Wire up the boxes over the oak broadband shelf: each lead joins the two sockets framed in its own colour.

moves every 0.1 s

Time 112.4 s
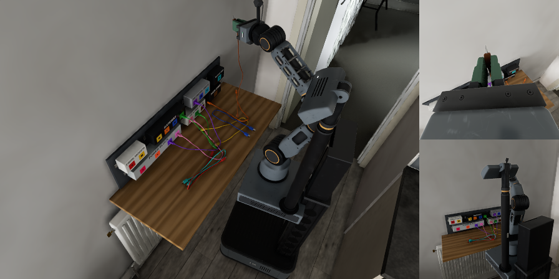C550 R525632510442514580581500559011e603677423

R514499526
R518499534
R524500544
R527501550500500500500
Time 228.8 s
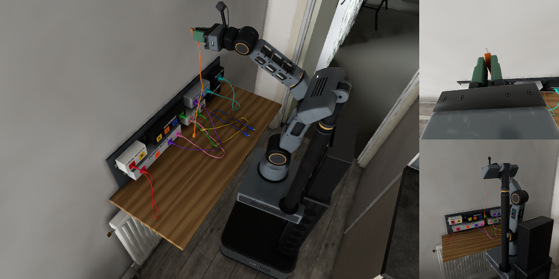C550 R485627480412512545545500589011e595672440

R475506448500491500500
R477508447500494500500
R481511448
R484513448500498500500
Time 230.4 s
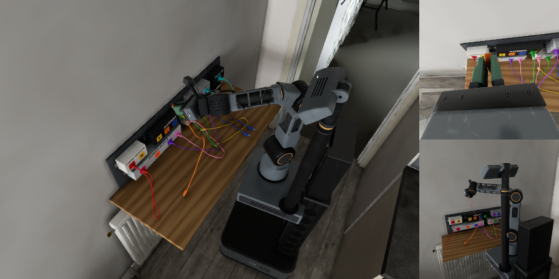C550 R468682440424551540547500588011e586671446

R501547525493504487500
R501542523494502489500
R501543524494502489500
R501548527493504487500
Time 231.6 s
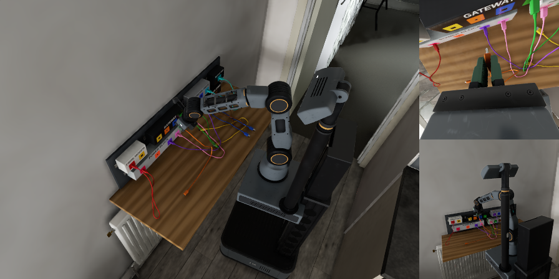C550 R467743472466590527561499579011e566672446

R487539515499496498500
R483536513499496500500
R482525511500495500500
R486510508500494501500
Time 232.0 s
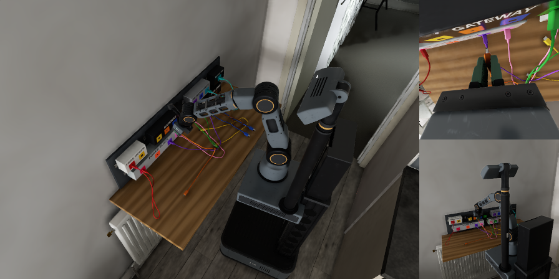C550 R461756477466591524556499583011e555675449

R492501504
hold
hold
hold
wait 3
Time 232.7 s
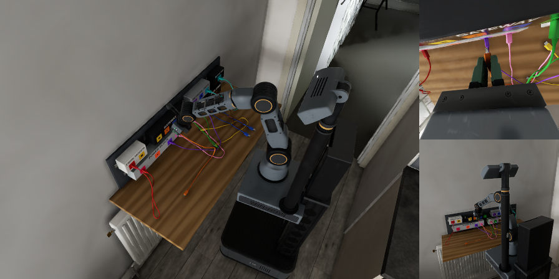C550 R459756478464591523554500584011e553676450

R497500499
R493501497500499499500
R490502496
R490502497
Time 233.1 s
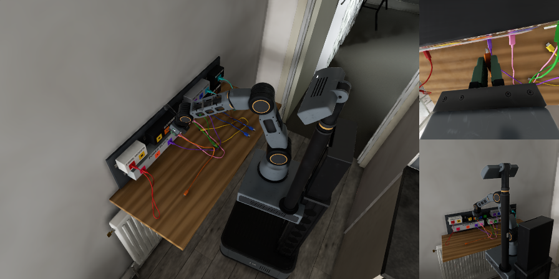C550 R456756476465591523553499585011e551676450

R491501499
R492501501
R494500502
R496500503
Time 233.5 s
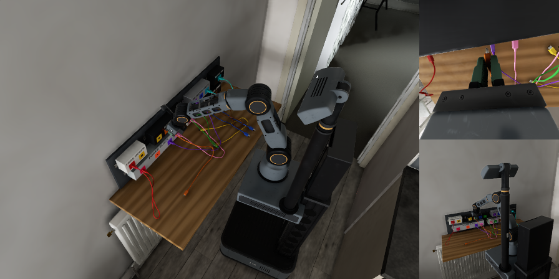C550 R453756477465591523553499585011e548678450

R497499503
R496500503
R495501503
R495501504501500501500
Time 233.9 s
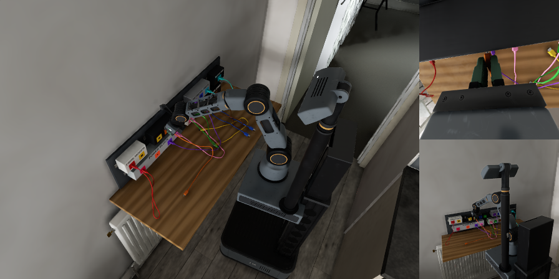C550 R452757478465591522553499585011e547678451

R494500505
R492500506501500502500
R490500507
R490500507
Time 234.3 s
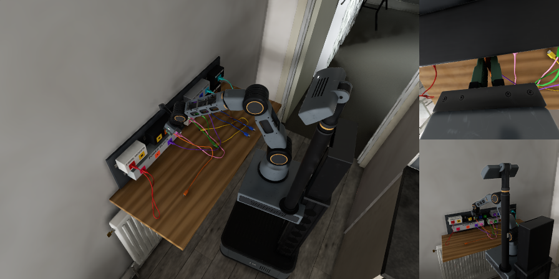C550 R451757479465591523553499585011e546679451

R492500506501500502500
hold
R492500507
hold
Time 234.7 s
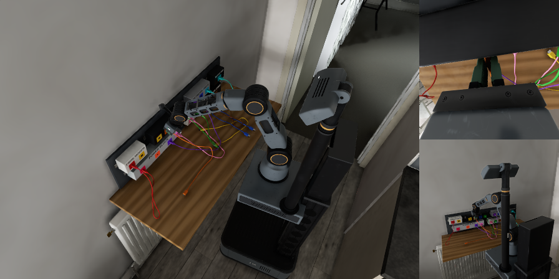C550 R451757479465591523553500585011e545679451

hold
hold
R495500505501500501500
R497500502
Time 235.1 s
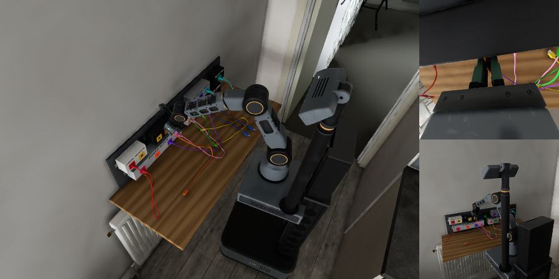C550 R451757479465591523553500585011e545679451

R500500501500500500500
R502500499
R502500499
hold
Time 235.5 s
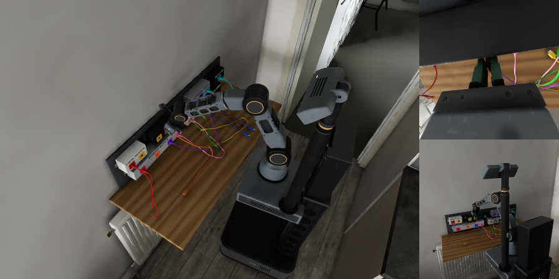C550 R451757479464591523553500585011e546679451

hold
R502500499
hold
hold
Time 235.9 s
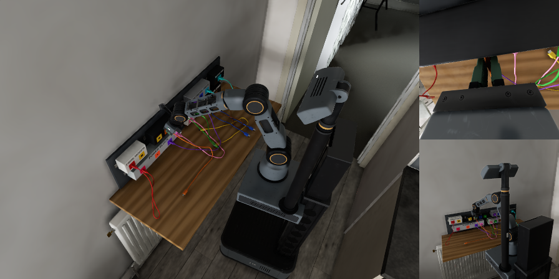C550 R451757479464591523553500585011e546679451

hold
R502500499
hold
hold
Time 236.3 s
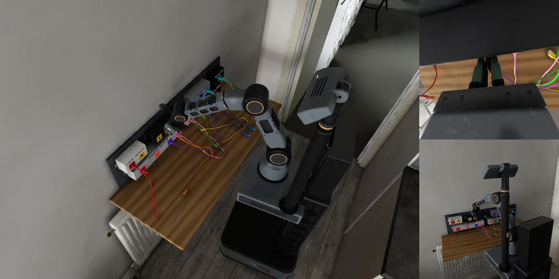C550 R451757479464591523553500585011e546679451

hold
hold
hold
hold
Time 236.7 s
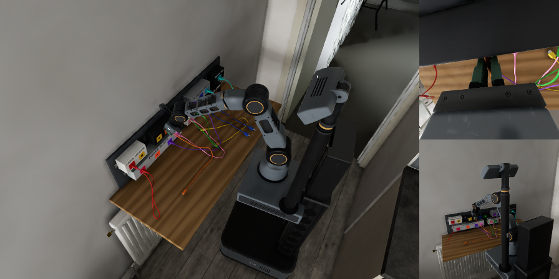C550 R451757479464591523553500585011e546679451

hold
hold
hold
hold
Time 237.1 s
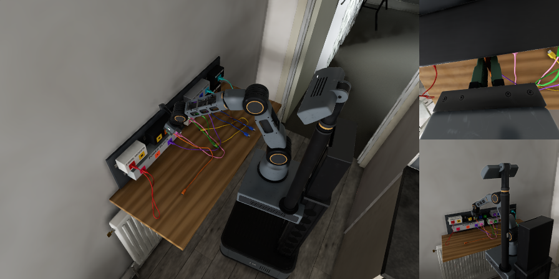C550 R451757479464591523553500585011e546679451

hold
R500500500500500500500
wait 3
R500500500500500500513
hold
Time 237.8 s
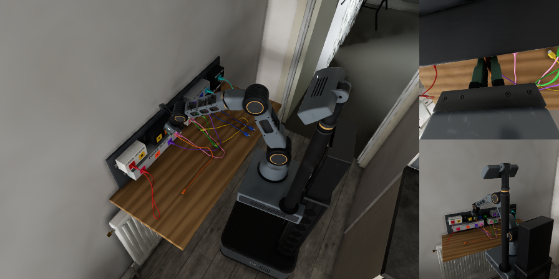C550 R451757479464591523553500585011e546679451

hold
hold
hold
hold
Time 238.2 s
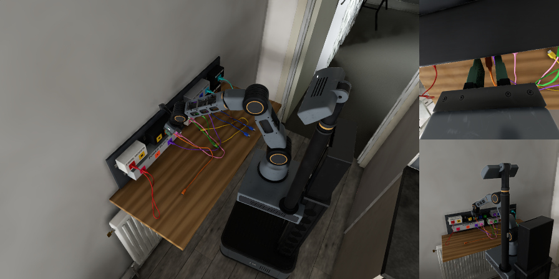C550 R451757479464591523553500585024e546679451

R502499499500500500505
R508494495500500499500
R514488490500499499500
R516485483500494500500
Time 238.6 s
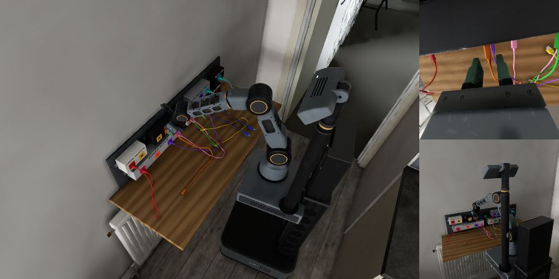C550 R455753476465591523552499585029e549677450

R515487478499488500500
R512490474500484500500
R509494472500482500500
R506499472500481500500
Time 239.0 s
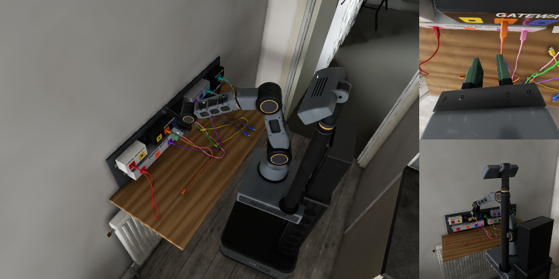C550 R459750465460591514531499595029e557674447

R506504472500480500500
R506507472500481500500
R506509472499481500500
R505511473499481499500
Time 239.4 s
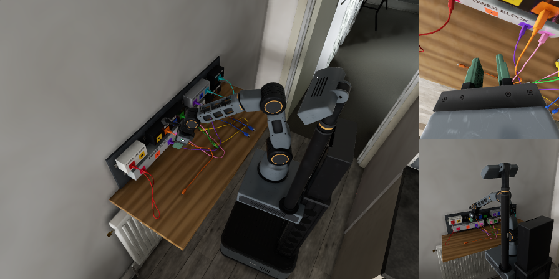C550 R462753453458591502504500600029e560673446

R506513474500481499500
R506513474500480500500
R506514475500480500500
R505515475500481500500
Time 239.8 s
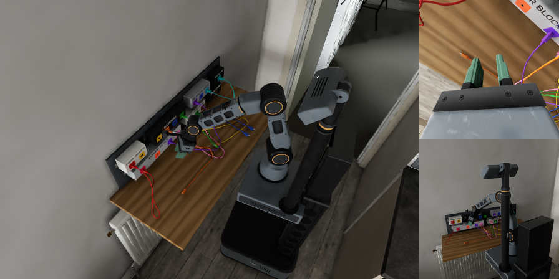C550 R464759443459591491476499597029e560673445

R505516475500481500500
R506516476499481500500
R506517477499480500500
R506518478500480500500
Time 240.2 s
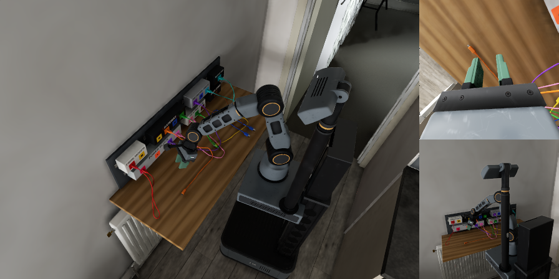C550 R466765434463591481454500589029e557674444

R505519479500481500500
R506520480500481500500
R505521481499481500500
R505522481499481500500
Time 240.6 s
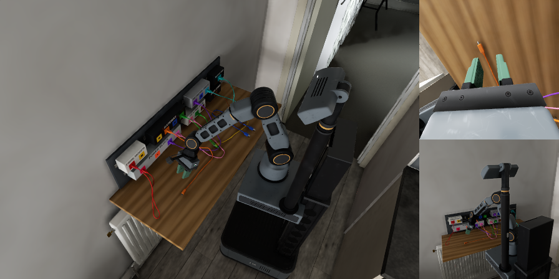C550 R469774425470591470429500571029e552676443

R505521482500481500500
R505520483500482500500
R505517485500484500500
R504514487500488501500
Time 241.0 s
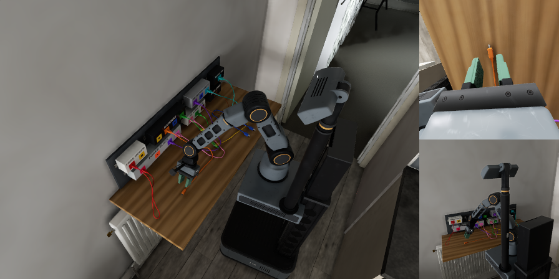C550 R471782418478591464414500551029e545679441

R504510489500492501500
R503506494
hold
hold
hold
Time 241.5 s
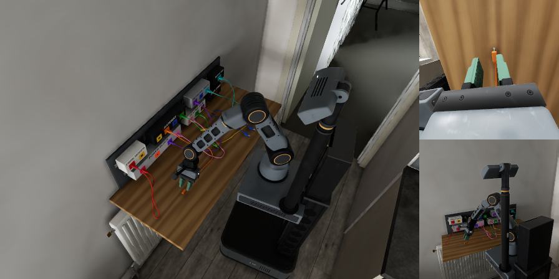C550 R472784416480591463412499547029e543680440

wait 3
R498504502500501499494
R497509505500502499500
R496514506500503499500
R497516506500503500500
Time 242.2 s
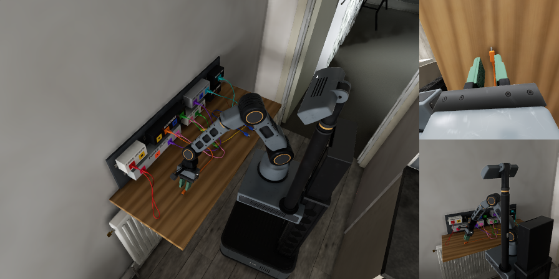C550 R471787417480591464413500549023e541681440

R498517504500502500500
R499516502
R499513501500501500500
R499511500
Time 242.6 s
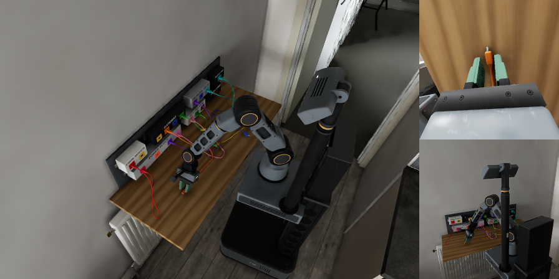C550 R470794418479591464414500551023e536684440

R500508500
R500505500
R500502500
hold
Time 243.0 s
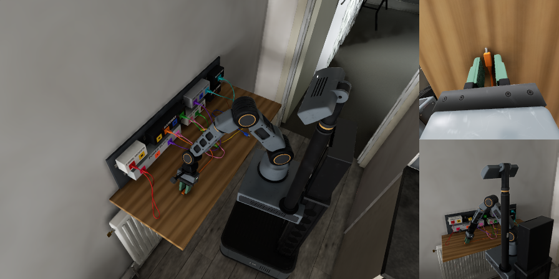C550 R470796418479591464414500551023e535685440

hold
R500500500500500500477
hold
hold
hold
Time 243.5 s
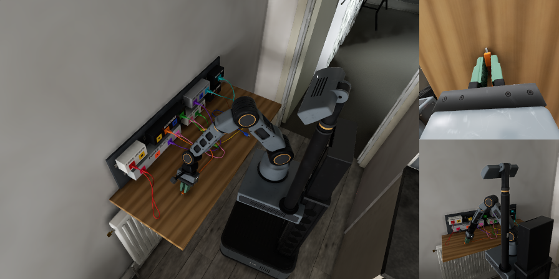C550 R470796418479591464414500551011e535685440

hold
hold
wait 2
R500490500
R500479500500501500500
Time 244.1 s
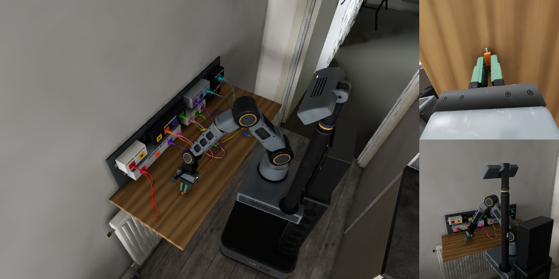C550 R470795418479591464414500552011e536685440

R500474501500507500500
R499476503500514500500
R496480506500518500500
R494484510500520500500
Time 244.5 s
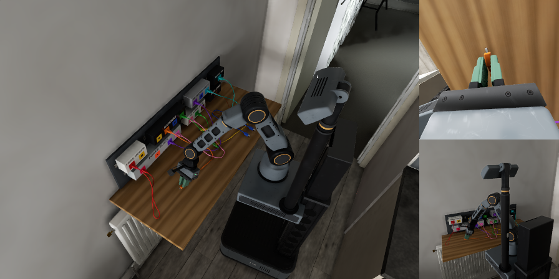C550 R469784420472591469426500568011e543680441

R491489514500520500500
R489494517500520500500
R488497519500520500500
R489498519500520500500
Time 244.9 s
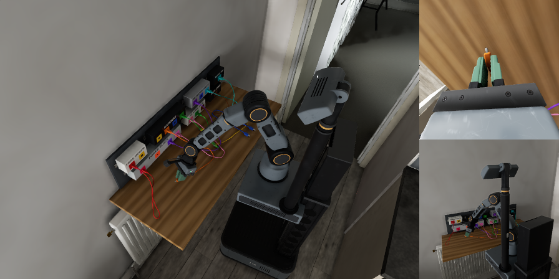C550 R464782427464591478449500586011e545679442

R489499519500520500500
R489499520500520500500
R489499520500520500500
R489498519500520500500
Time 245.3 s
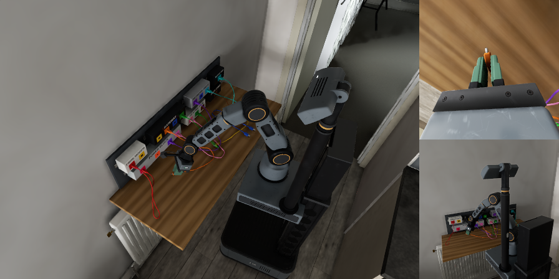C550 R460781435460591489475500597011e544679443

R490498519500520500500
R490498520500521500500
R490498520500521500500
R489499519500520500500
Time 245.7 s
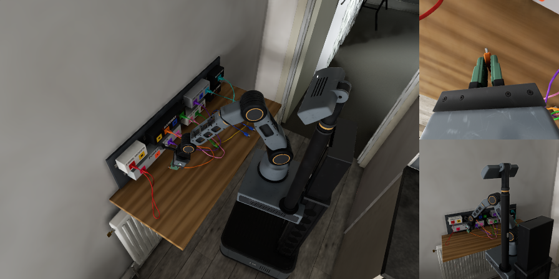C550 R456781442458591499500501600011e542680443

R490499519500520500500
R490498520500520501500
R490497520500521501500
R490498519500521500500
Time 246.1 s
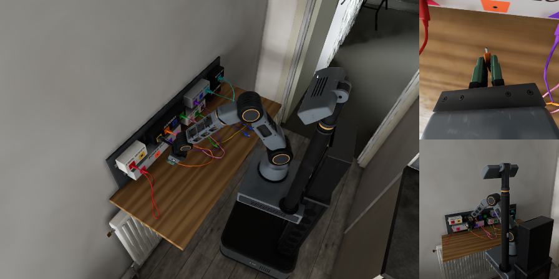C550 R452780450459591511528501596011e539682444

R489498517501519500500
R489498514501516500500
R490498511500513500500
R492499508500509500500
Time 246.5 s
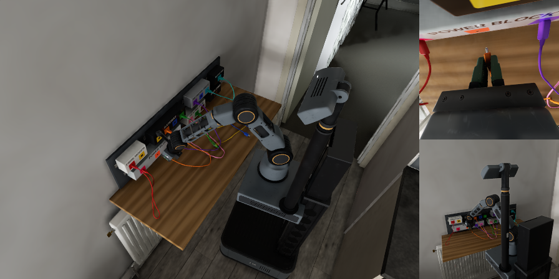C550 R447779456464591521550500587011e535685445

R495500505500505501500
hold
R500500500500500500500
hold
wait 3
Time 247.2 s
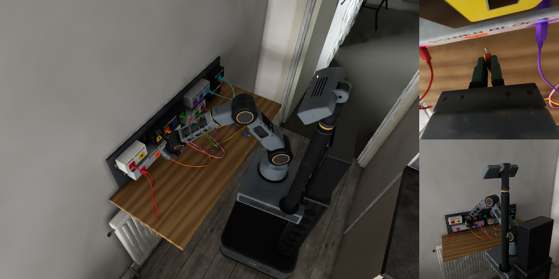C550 R446779457464591522553500585011e534686445

R497500499
R493501497
R490502497
R490503498
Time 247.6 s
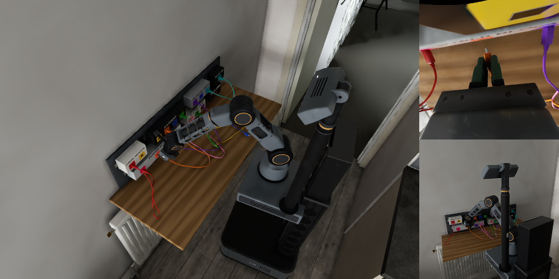C550 R443780456464591522553500585011e532687444

R491502500
R493501501
R494499502
R496500503
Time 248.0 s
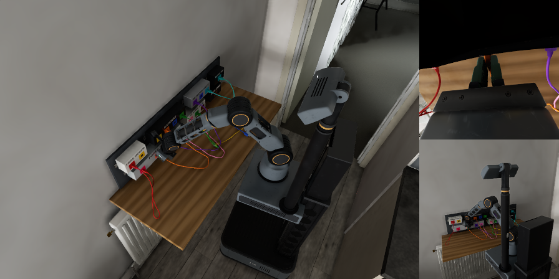C550 R440780457464591522553500585011e530689444

R497500503
R497500503
R495500503
R494500504501500501500
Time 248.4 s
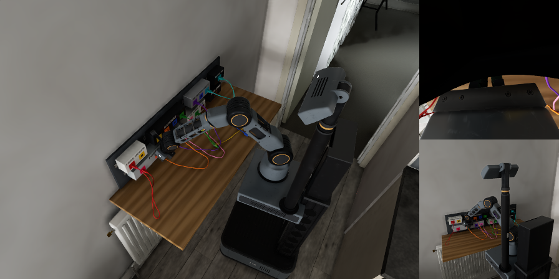C550 R440781457465591522553500585011e529690445

R492500505501500502500
R490500506
R489500508501500502500
R488500508501500503500
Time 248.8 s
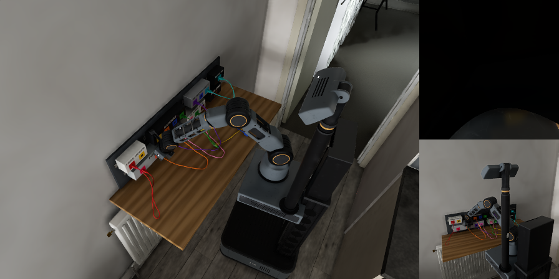C550 R438780458464591523554500584011e528691445

R490500507
R490500508
hold
hold
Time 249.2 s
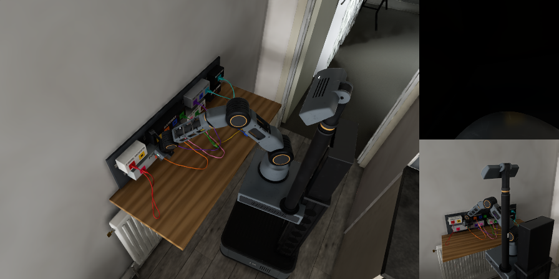C550 R438780458465591523554500584011e528691445

R494500505501500502500
R497500502
R499500500500500501500
R501500499
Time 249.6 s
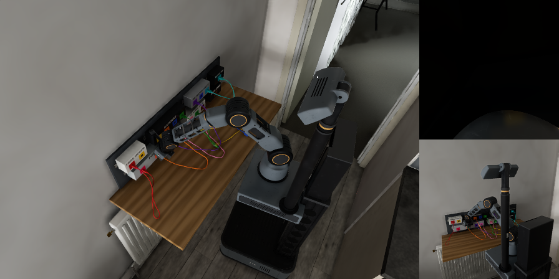C550 R438780458464591522554500584011e528690445

R501500499500500500500
hold
R501500499
R501500498
hold
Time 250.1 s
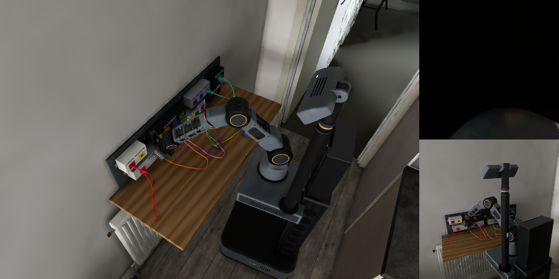C550 R438780458464591523554500584011e529690445

R500500500500500500500 B500500500
hold
hold
hold
R500500500500500500513
